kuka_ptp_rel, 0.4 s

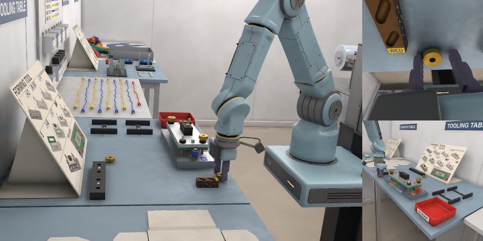R joints -28 32 1 125 -9 26 16, 418 198 18, 0 0 -100, 15 -99 0, 38. Torso joints 511. Base. Camera 748 1255 480, -18 -94 -27, -98 17 7

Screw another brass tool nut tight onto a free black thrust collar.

PTP_REL {A1 0.03, A2 0.01, A3 0.02, A4 -0.11, A5 -0.03, A6 0.17, A7 -0.06}
GRIP(0.2)
